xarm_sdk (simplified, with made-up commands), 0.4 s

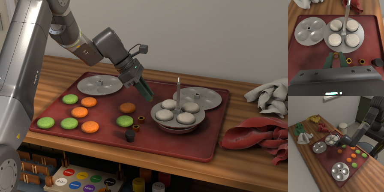R 265 626 82, 58 2 -81, 4 -100 0, 21. Base. Camera 502 -521 702, -19 86 -47, 98 21 -1
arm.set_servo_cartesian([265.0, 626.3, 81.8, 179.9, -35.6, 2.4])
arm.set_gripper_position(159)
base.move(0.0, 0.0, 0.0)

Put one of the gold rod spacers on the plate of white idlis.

arm.set_servo_cartesian([310.0, 612.6, 163.2, 179.5, -35.2, 2.6])
arm.set_gripper_position(3)
base.move(-0.2, -0.1, 0.0)
